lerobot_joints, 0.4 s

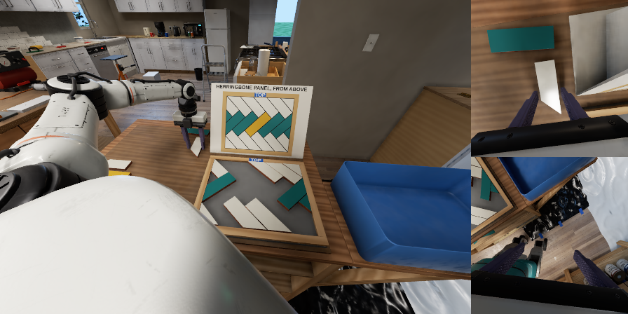R joints -7 138 40 121 -36 85 -131, 300 -223 308, 0 0 -100, 0 -100 0, 128. L joints 106 79 -121 71 98 -77 30, 409 615 30, 0 0 -100, 64 -77 0, 59. Torso joints 398. Base. Head 46 42. Camera 128 60 493, 52 53 -67, 72 -70 0
{"right_j1.pos": -6.6, "right_j2.pos": 137.6, "right_j3.pos": 39.6, "right_j4.pos": 120.7, "right_j5.pos": -36.3, "right_j6.pos": 85.1, "right_j7.pos": -131.3, "right_grip.pos": 100, "left_j1.pos": 106.3, "left_j2.pos": 79.3, "left_j3.pos": -120.7, "left_j4.pos": 70.7, "left_j5.pos": 97.8, "left_j6.pos": -77.3, "left_j7.pos": 29.5, "left_grip.pos": 46, "t1.pos": 397.6, "forward.pos": 0.0, "left.pos": 0.0, "turn_left.pos": 0.0, "pan.pos": 45.8, "tilt.pos": 42.0}

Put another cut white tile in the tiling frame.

{"right_j1.pos": -6.6, "right_j2.pos": 137.6, "right_j3.pos": 39.5, "right_j4.pos": 120.8, "right_j5.pos": -36.3, "right_j6.pos": 85.1, "right_j7.pos": -131.3, "right_grip.pos": 100, "left_j1.pos": 107.0, "left_j2.pos": 79.6, "left_j3.pos": -120.2, "left_j4.pos": 70.9, "left_j5.pos": 97.4, "left_j6.pos": -78.4, "left_j7.pos": 29.7, "left_grip.pos": 29, "t1.pos": 397.6, "forward.pos": 0.0, "left.pos": 0.0, "turn_left.pos": 0.0, "pan.pos": 45.8, "tilt.pos": 42.0}
